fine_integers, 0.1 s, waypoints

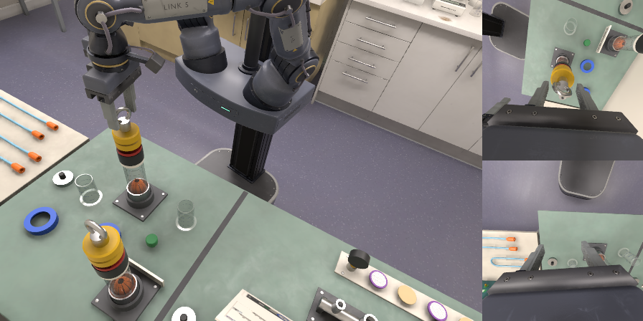R 443 -130 242, -1 0 -100, -29 96 0, 74. L 557 70 320, 1 0 -100, 94 35 1, 55. Camera 824 531 762, -58 -34 -74, -61 78 12
44264,-12973,24223,4587,-31028,-19,7395,55745,7035,32021,17846,25799,47,5486

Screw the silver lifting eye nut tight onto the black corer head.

44272,-12944,24224,4422,-31138,29,7395,55745,7010,31985,8727,30166,47,1486
